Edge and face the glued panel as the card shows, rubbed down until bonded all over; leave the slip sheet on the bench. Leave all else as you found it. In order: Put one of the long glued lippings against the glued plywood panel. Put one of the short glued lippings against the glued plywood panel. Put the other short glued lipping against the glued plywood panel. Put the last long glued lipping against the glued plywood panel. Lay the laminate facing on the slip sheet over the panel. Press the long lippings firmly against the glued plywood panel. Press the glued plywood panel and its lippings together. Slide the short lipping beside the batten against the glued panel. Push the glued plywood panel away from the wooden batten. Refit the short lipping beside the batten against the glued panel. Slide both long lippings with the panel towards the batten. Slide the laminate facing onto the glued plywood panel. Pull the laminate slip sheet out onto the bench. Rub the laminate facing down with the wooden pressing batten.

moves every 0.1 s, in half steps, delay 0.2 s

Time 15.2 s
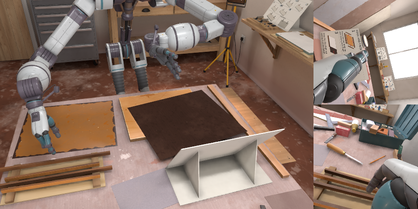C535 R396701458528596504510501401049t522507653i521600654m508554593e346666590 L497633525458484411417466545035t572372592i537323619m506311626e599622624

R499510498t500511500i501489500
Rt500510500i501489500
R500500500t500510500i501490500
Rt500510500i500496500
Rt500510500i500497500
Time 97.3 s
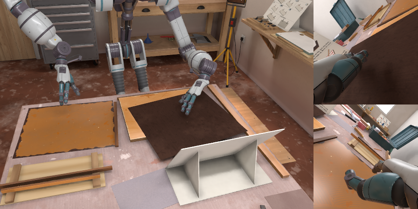C535 R379703557491598483523486404039t587616598i536675622m506677638e305565607 L556723561501597477551519584035t572372592i538323619m506310626e559699702

Rt493503501m500508492
R498512501t495502500
R497528499t497501501
R495554498t498501500
R490578498
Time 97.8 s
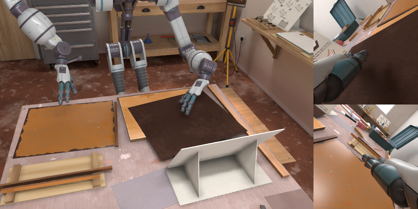C535 R379705558491598484523486404036t573628592i538678619m506690626e305567607 L557723561501597477551519584035t572372592i538323619m506310626e559699702

R489588501t501500499
R491584500t499500500
R496566500t501500500
R498548501t499500500
R498534501
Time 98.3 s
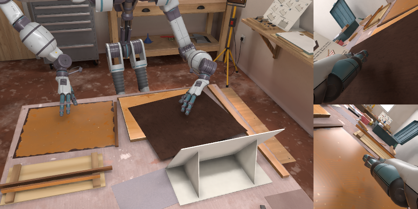C535 R377727557491598484523486404035t573628592i538678619m506690626e304587604 L556723561501597477551519584035t572372592i538323619m506310626e559699702

R498530501
R500530500
R500528500
R500526500
R500526500
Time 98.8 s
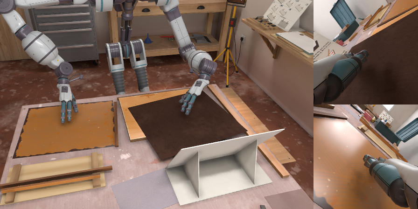C535 R377736557491598483523486404035t572628592i538678619m506690626e304596604 L556723561501597477551519584035t572372592i538323619m506310626e559699702

R501522502i500500499m500500499
R499520503m501498502
R498516501505500502500i501498503
Ri501497504
Ri501495506m502495506
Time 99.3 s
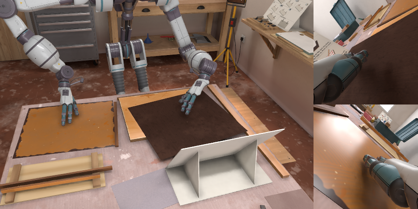C535 R377740557492598481523483404039t572628592i537681614m505693621e304600604 L556723561501597477551519584035t572372592i538323619m506310626e559699702

Ri501494507
Ri501494507m503494507
Ri501494507m503494507
R497508504i502493508m503493508
R496510509i501493508
R495512516i501492509m503493508
